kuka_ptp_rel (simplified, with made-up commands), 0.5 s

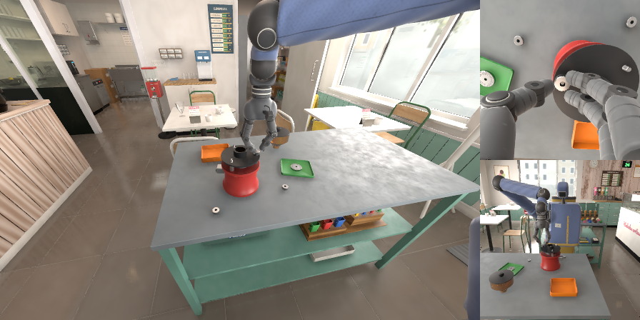R joints 136 33 -116 115 -75 34 74, 655 -145 1037, 0 0 -100, -7 100 0, 14, tips 0 -19 177, 15 17 178, -15 18 178. Torso joints 502. Camera 143 -16 1336, 82 -10 -57, -12 -99 0

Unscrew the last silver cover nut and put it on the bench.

PTP_REL {A1 -0.03, A2 0.09, A3 0.45, A4 0.41, A5 -0.23, A6 -0.17, A7 49.32}
GRIP(13.7)
